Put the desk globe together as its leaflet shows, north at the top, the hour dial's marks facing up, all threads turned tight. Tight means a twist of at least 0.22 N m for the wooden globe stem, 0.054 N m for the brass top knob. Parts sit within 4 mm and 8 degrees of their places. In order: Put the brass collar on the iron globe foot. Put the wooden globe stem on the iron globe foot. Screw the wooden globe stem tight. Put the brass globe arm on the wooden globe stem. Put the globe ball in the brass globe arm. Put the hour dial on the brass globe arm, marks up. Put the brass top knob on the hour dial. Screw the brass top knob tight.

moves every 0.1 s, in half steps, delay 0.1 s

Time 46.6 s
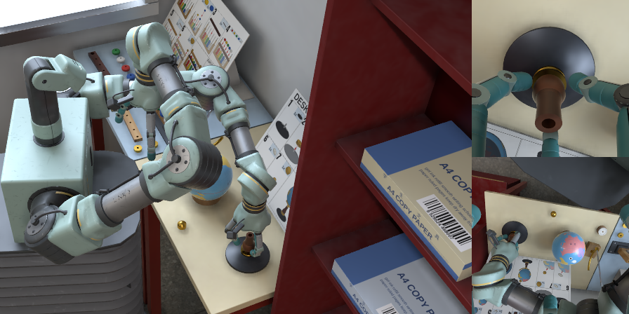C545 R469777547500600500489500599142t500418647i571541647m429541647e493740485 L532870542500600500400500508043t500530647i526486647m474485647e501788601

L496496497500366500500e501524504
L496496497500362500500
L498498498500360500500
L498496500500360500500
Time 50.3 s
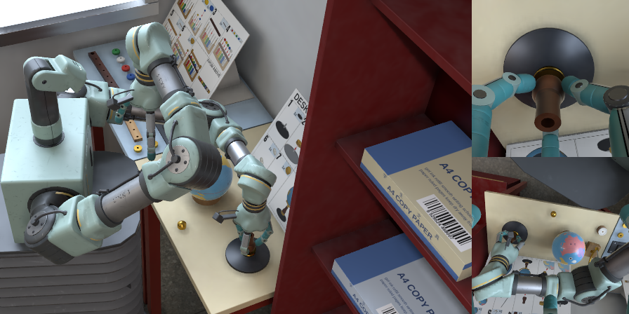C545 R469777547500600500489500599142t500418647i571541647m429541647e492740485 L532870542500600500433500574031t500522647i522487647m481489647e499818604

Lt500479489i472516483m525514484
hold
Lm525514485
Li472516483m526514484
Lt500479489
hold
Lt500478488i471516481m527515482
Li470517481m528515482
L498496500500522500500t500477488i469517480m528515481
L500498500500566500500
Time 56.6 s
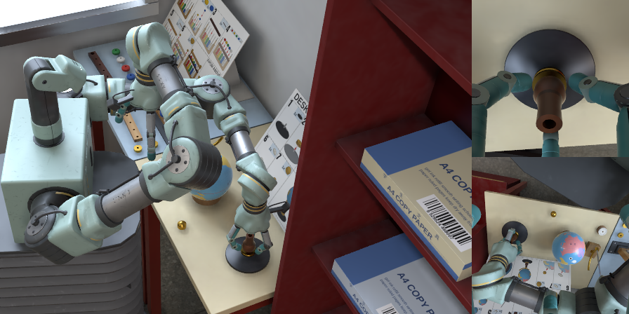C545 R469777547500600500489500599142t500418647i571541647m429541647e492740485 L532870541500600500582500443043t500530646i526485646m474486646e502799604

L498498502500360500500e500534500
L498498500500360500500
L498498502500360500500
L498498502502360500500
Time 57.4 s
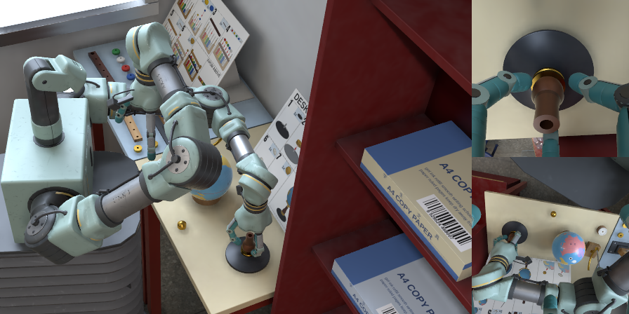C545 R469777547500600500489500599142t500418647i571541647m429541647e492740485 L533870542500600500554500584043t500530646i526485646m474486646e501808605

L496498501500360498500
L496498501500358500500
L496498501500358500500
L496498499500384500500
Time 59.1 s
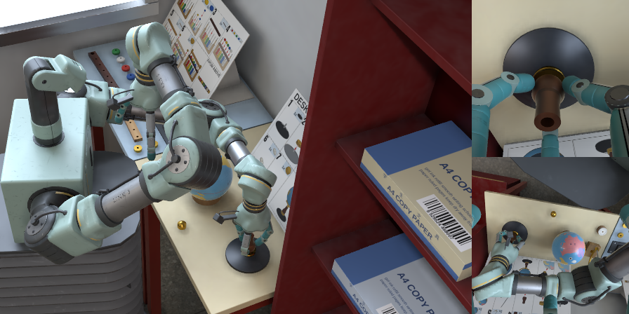C545 R469777547500600500489500599142t500418647i571541647m429541647e493740485 L532870542500600500431500573032t500523647i524487646m481489647e499818604

Lt500486494i484509493m514508492
Lt500486494i484509493m515509492
Lt500485493i482510491m518510490
Lt500483492i479512489m520512488
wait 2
L498496500500544500500
L498498500500590500500
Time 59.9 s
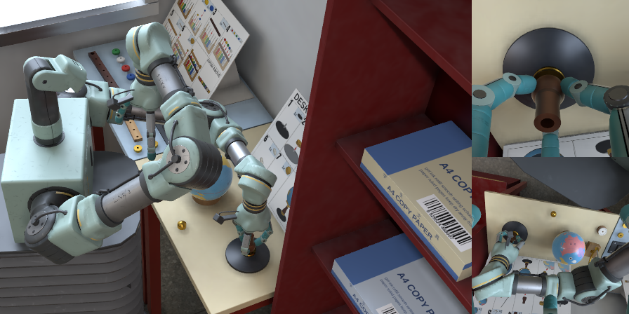C545 R469777547500600500489500599142t500418647i571541647m429541647e493740485 L532870542500600500432500573027t500520646i521488646m482490646e499818604

L500500500500626500500
L500500500500636500500
L498500500500640500500
L498500500500640500500t500481491i478515488m524511486
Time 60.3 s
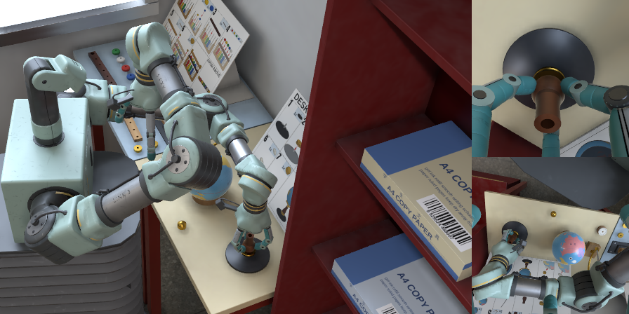C545 R469777547500600500489500599142t500418647i571541647m429541647e493740485 L532870542500600500492500600027t500520646i520487646m481491646e500814604

L498500500500640500500t500482491i480514488m523510487
L498500500500640500500t500481491i479515488m524511486
L498500500500640500500t500479489i476516485m527513483
L498500500500640500500t500477487i473518482m529515480
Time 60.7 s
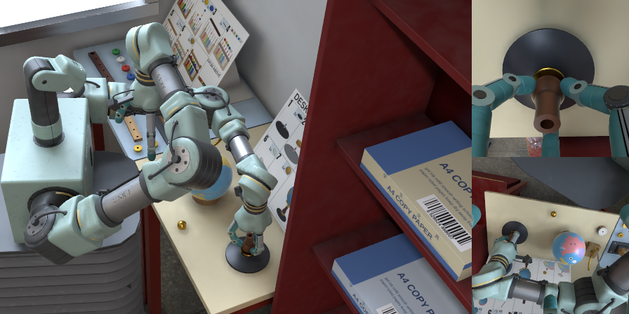C545 R469777547500600500489500599142t500418647i571541647m429541647e493740485 L533870542500600500566500575027t500520646i521487646m482490646e501808604

L496500501500640500500
L496500501500642500500t500477488m529515481e500482500
L496500501500642500500m529514481
L498500502500640500500
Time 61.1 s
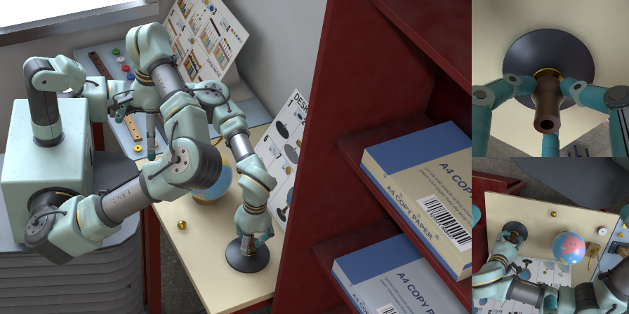C545 R469777546500600500489500599142t500418647i571541647m429541647e493740485 L533870541500600500600500505027t500519646i520487645m482490646e501802604

L497500504500640500500
L497498504500640500500
L497500504500640500500
L497500504500640500500
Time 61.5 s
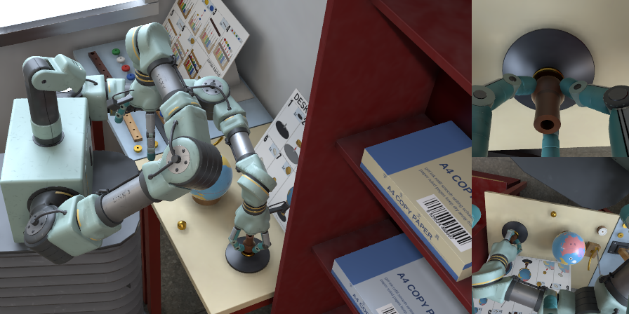C545 R469777546500600500489500599142t500418647i571541647m429541647e493740485 L532870541500600500573500432027t500519646i520487645m482490646e502799603

L499500504500640500500
L499500506500642500500
L499500506500642500500
L499500504500640500500
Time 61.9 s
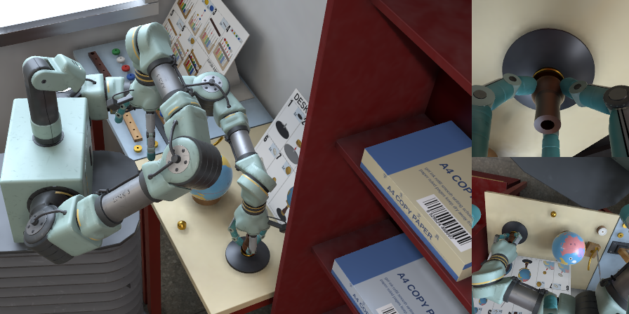C545 R469777547500600500489500599142t500418647i571541647m429541647e493740485 L532870541500600500501500400027t500520646i520488645m482490646e502795602

L501500504500640500500
L501500504500640500500
L501500504500642500500
L501498504500640498500
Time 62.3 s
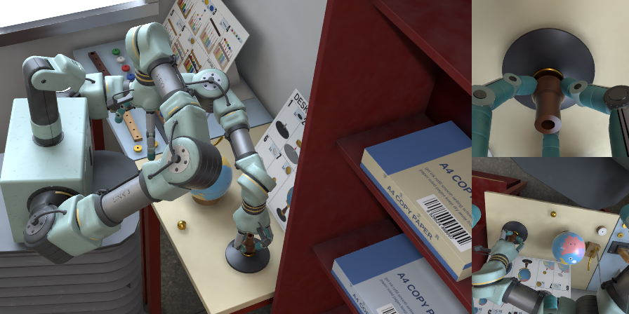C545 R469777547500600500489500599142t500418647i571541647m429541647e493740485 L532871542499600500429500429027t500520646i520488645m482490646e501791602

L501498504500640498500e501496496
L502498502500634500500t499482491i479513488m523510487
L502498502500596500500t500494498i492505497m508504497
L502498502500554500500t500501500i501500500m499500500
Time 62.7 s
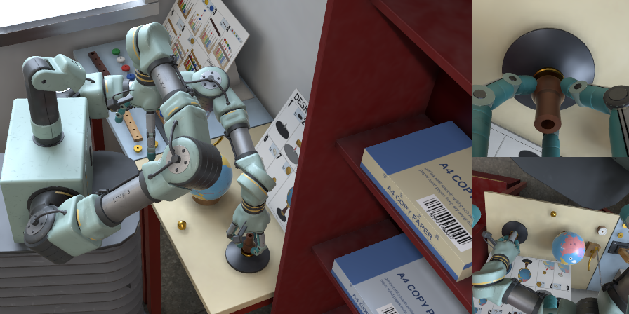C545 R469777547500600500489500599142t500418647i571541647m429541647e493740485 L532871542500600500400500500027t500520646i521488645m482490646e501789601

L500498500t500502500i501499500m498499500
Lt500502500i502499500m498498500
Lt500503500i503498500m497497500
Lt500506499i505497500m495496500
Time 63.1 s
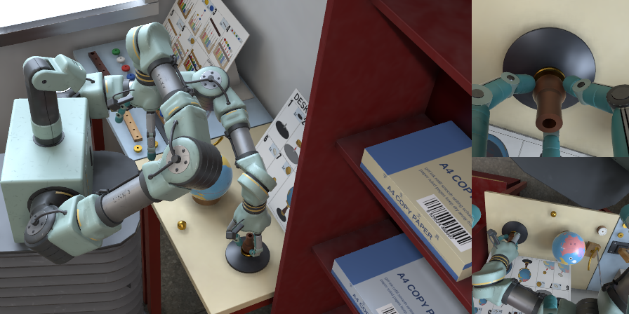C545 R469777547500600500489500599142t500418647i571541647m429541647e493740485 L532871542500600500401500515033t500524647i523487646m479489646e501789601

Lt500506499i503498500
Lt500504500i500500501
hold
L498496500500492500500i499501501
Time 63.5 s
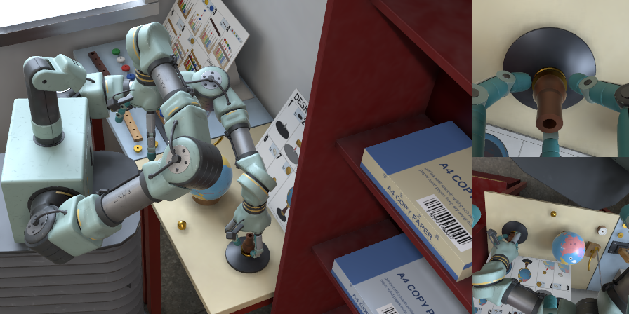C545 R469777547500600500489500599142t500418647i571541647m429541647e493740485 L532871542500600500401500514043t500530646i526485646m475486646e501789601

L498496500500456500500
L498496500500412500500
L496496499500380500500
L496496499500366498500
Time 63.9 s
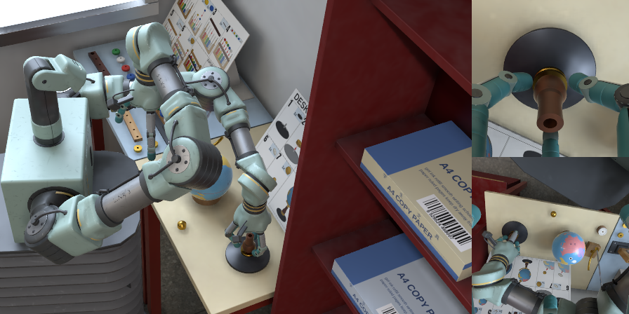C545 R469777547500600500489500599142t500418647i571541647m429541647e493740485 L532870542500600500401500486043t500530646i525485647m475486646e501789601

L496496499500362498500
L498496500500360498500
L498496500500360500500
L498498498500360500500
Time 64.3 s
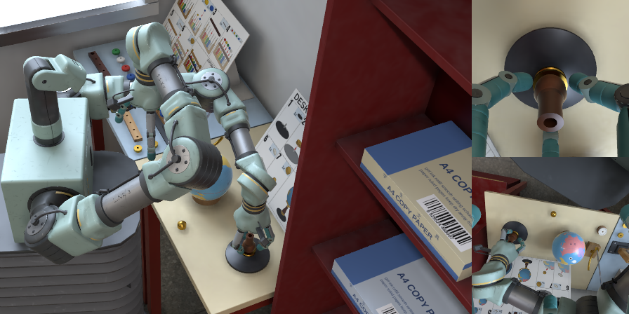C545 R469777547500600500489500599142t500418647i571541647m429541647e493740485 L532870542500600500440500420043t500530646i525486647m475486646e501791602

L500498498500360500500
L498498500500360500500e501530504
L500496500500360498500
L498498500500360498500
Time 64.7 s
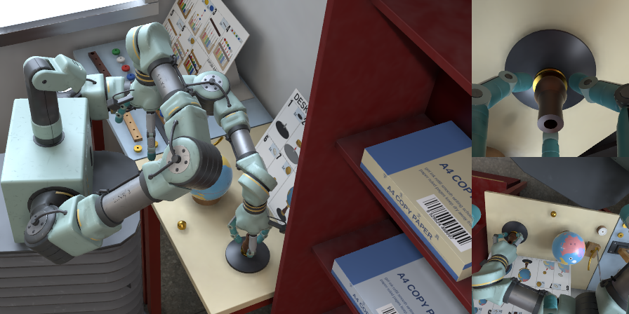C545 R469777547500600500489500599142t500418647i571541647m429541647e493740485 L532870542500600500515500401043t500530646i525486647m475486646e502794602

L498498500500362500500
L500498500500362500500
L500498502500360500500
L500498502502360500500
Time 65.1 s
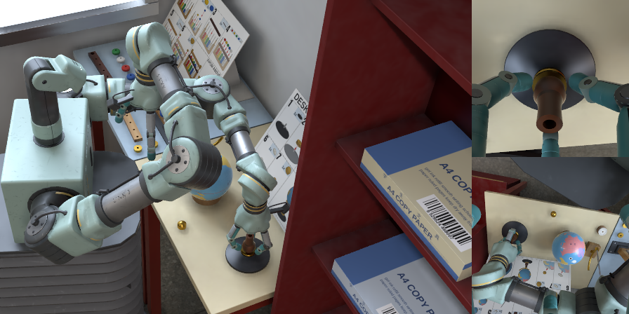C545 R469777547500600500489500599142t500418647i571541647m429541647e492740485 L532870541500600500581500441043t500530646i525486647m475486646e502798604

L498498502500360500500
L498498502500360500500
L498498502500360498500
L498498502502360500500
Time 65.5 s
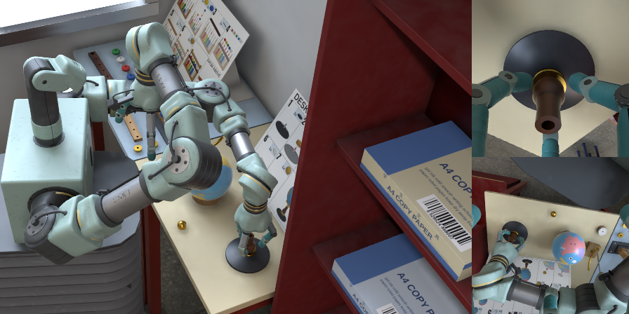C545 R469777547500600500489500599142t500418647i571541647m429541647e492740485 L533870542500600500598500517043t500530646i525486647m475486646e501802604

L496498499502362500500e496536499
L498496500500362500500
L496498499500362500500
L498498502500360500500
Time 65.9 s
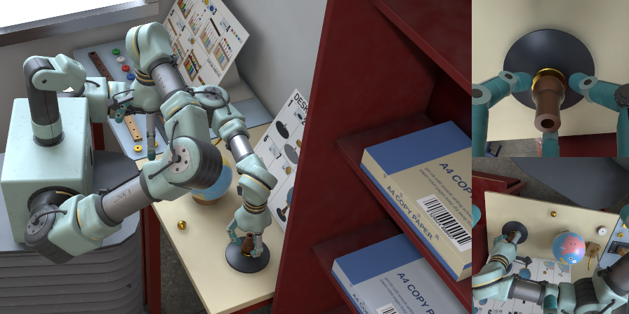C545 R469777547500600500490500599142t500418647i571541647m429541647e493740485 L533870542500600500557500582043t500530646i525486647m475486646e501807605

L496498501500360500500
L496498501500360500500
L496498501502360498500
L496498499502368500500
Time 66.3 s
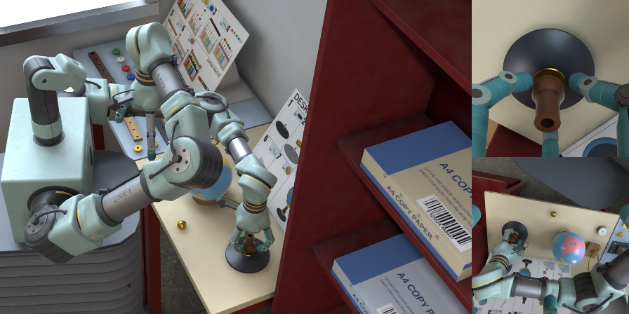C545 R469777547500600500489500599142t500418647i571541647m429541647e493740485 L532870542500600499481500598043t500530646i525486647m475486646e500812605

L496498499500406500500
L498498500500448500500
hold
Lt500496500i496502499m503501500
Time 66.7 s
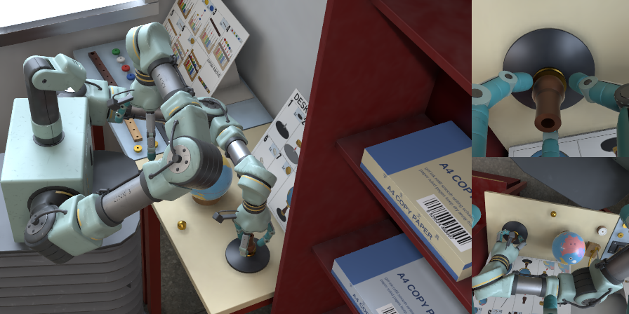C545 R469777547500600500489500599142t500418647i571541647m429541647e493740486 L532870542500600500435500576043t500530646i525486647m475486646e500817604

Li495503499m504502500
Lt500495500
Lt500496500i500499500m503502500
Lt500496500i501499500m503502500
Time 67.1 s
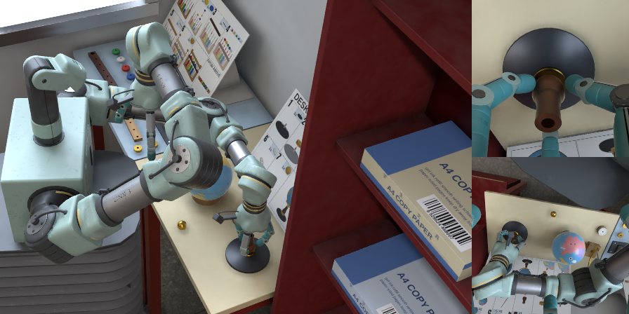C545 R469777547500600500489500599142t500418647i571541647m429541647e493740485 L532870542500600500434500575035t500525646i522487646m478487646e500817604

Lt500496500m503502500
Lt500496500m503502500
Lt500501500m504502500
Lt500496498i494504498m505503498
Lt500488494i484509493m514509492
Lt500482492i478513489m520512488
hold
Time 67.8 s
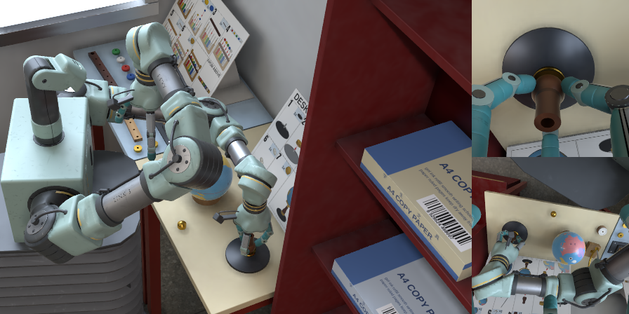C545 R469777547500600500489500599142t500418647i571541647m429541647e493740485 L532870542500600500434500575028t500521646i522487646m482490646e500817604

hold
L498496500500544500500
L498498500500588500500
L498498500500626500500
L498500500500636500500
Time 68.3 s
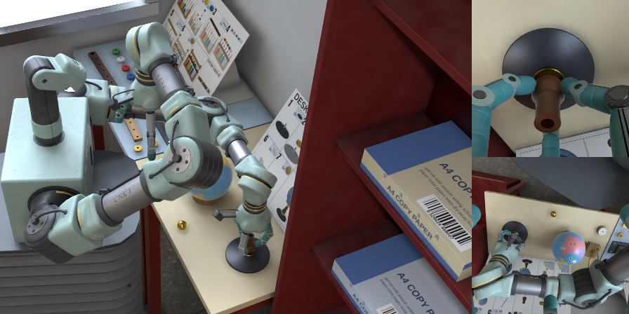C545 R469777547500600500489500599142t500418647i571541647m429541647e493740485 L532870542500600500450500586027t500520646i521487646m482490646e500815604

L498500500500640500500e504474501
L498500500500640500500t500483492i480514489m522511487
L498500500500640500500t500481491i478516487m525513485
L498500500500640500500t500479489i475518484m527514482
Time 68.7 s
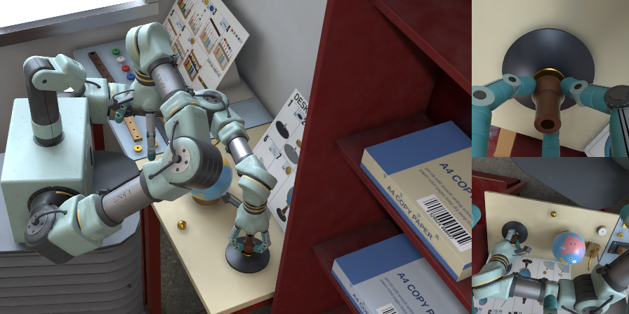C545 R469777547500600500489500599142t500418647i571541647m429541647e493740485 L533871542500600500526500597027t500520646i520487646m481490646e501810604

L498500500500640502500t500478488i474518483m529515481
L498500502500640502500
L498498502500640500500i474518483
L496500501500640500500
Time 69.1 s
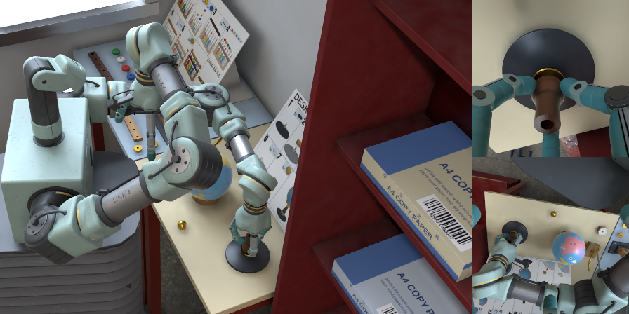C545 R469777547500600500489500599142t500418647i571541647m429541647e493740485 L533871541500600500587500549027t500520645i520487646m482490646e501805604

L496500501500640500500
L497500504500640500500
L497498504500640500500
L497498504500640500500
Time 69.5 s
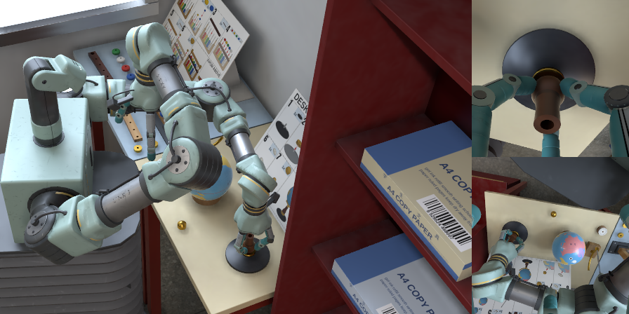C545 R469777547500600500489500599142t500418647i571541647m429541647e493740485 L532871541500600500596500472027t500520645i520487646m482490646e502800603

L497498504500640500500e501484494
L497498504500640500500
L499500504500640500500
L499498504500640500500
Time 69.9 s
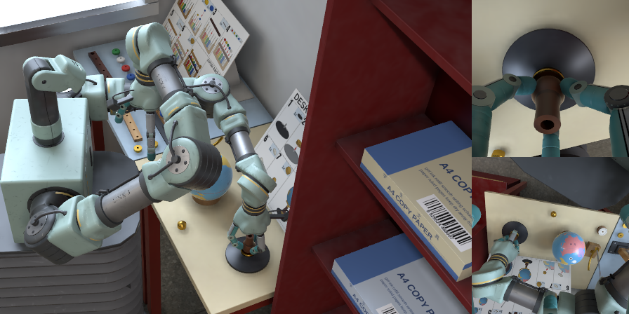C545 R469777546500600500489500599142t500418647i571541647m429541647e493740485 L532871541500600500547500412027t500520645i520487646m482490646e502796603

L499498504500640500500
L499498504500640500500i475519483m529514481
L501500504500640500500
L501500504500640500500
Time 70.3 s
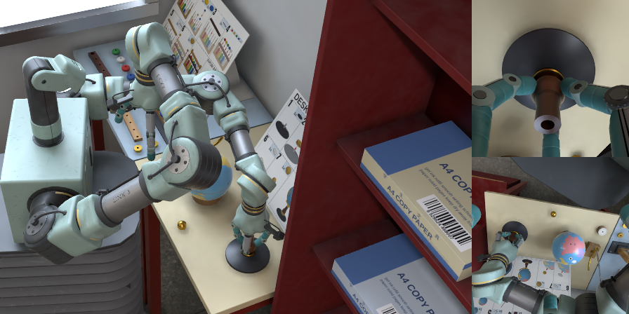C545 R469777547500600500489500599142t500418647i571541647m429541647e493740485 L532871541500600500469500405027t500520645i520487646m482490646e502793602

L501498504500640500500
L501498504498640500500
L502498502498640500500
L502498502498634500500t500483492i480514489m522511487
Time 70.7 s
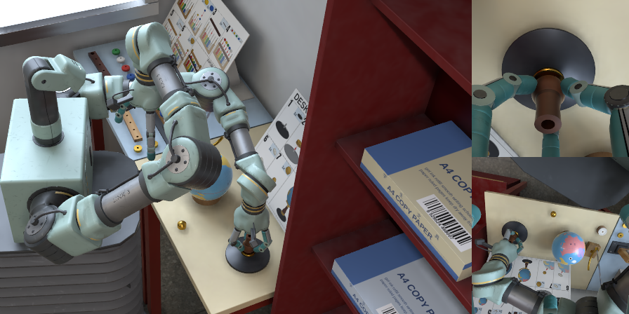C545 R469777547500600500489500599142t500418647i571541647m429541647e493740485 L532871542500600500411500455027t500520646i521488645m482490645e501790601

L502496502500598498500t500494498i493505497m508504497
L500496500t500501500i501500500m499500500
Lt500502500i501499500m498499500
Lt500502500i502499500m497498500
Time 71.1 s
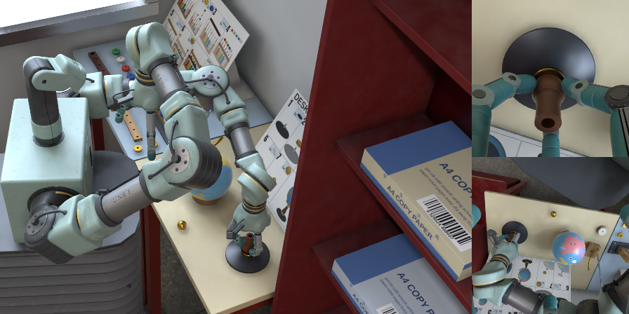C545 R469777547500600500489500599142t500418647i571541647m429541647e493740485 L532871542500600500401500515029t500522646i522487646m481490646e501788601

Lt500503500i503498500m497498500
L498498500500500500500t500506500i504498500m495496500
Li502499500
hold
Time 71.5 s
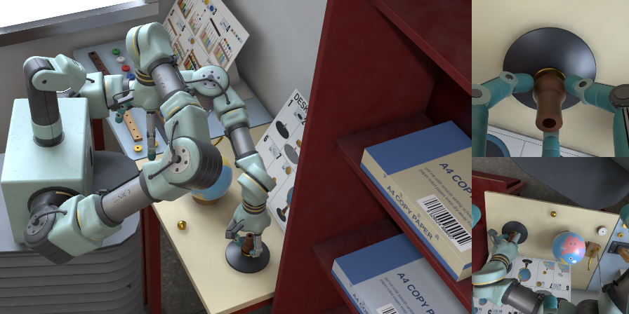C545 R469777547500600500489500599142t500418647i571541647m429541647e493740485 L532871542500600500401500516038t500526646i525486646m477488646e501788601

hold
L498498502500492500500
L498496502500456500500m500499501
L498496500500414500500i500500501e501518504
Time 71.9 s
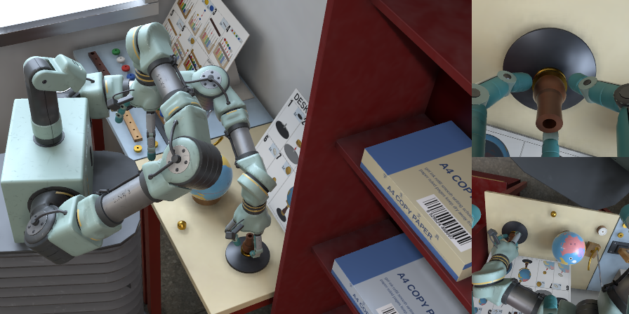C545 R469777547500600500489500599142t500418647i571541647m429541647e493740485 L532871542500600500401500514043t500529646i526485646m475486646e501788601

L498496500500382500500
L496496499500368500500
L498496500500364500500
L496496497500362500500
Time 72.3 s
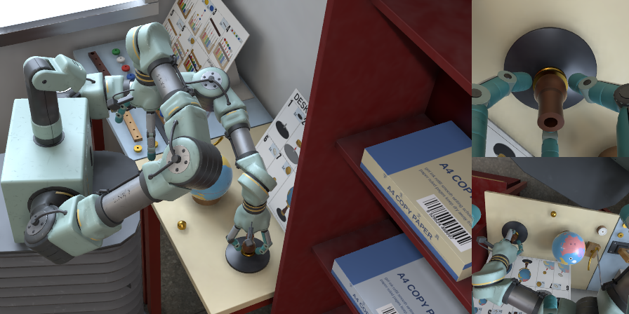C545 R469777547500600500489500599142t500418647i571541647m429541647e493740485 L532871542500600500412500452043t500529646i526485647m475485647e501790602

L498498498500364498500
L498498498500364498500
L498498500500364500500
L498498500500362500500
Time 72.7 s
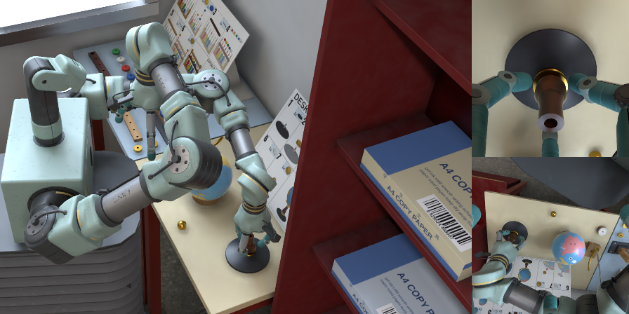C545 R469777547500600500489500599142t500418647i571541647m429541647e493740485 L532870542500600500471500404043t500529646i526485647m475485647e501792602

L498498500500362500500
L500498500502362500500
L500498500500362500500e502528500
L500496500500362500500
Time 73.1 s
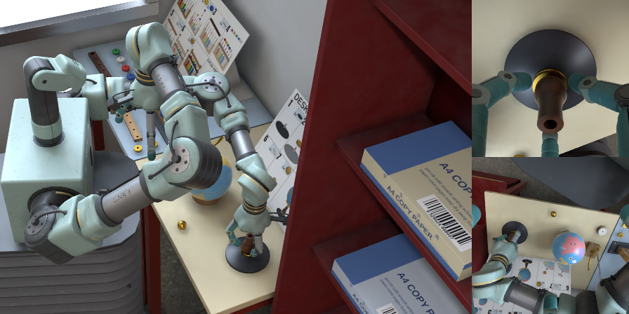C545 R469777547500600500489500599142t500418647i571541647m429541647e493740485 L532871542500600500547500412043t500529646i526485647m475485647e502795603

L498498502500364498500
L498498502500364500500
L498498502500364500500
L498496502500362500500
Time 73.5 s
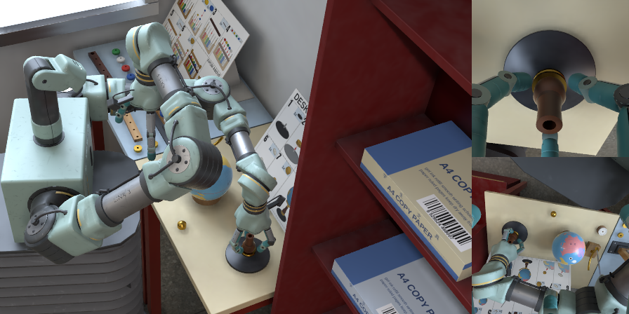C545 R469777547500600500489500599142t500418647i571541647m429541647e493740485 L532871542500600500596500470043t500529646i526485647m475485647e502799604

L498498502502362500500
L498498500502362500500e498532500
L498498500500364500500
L498498500500364500500
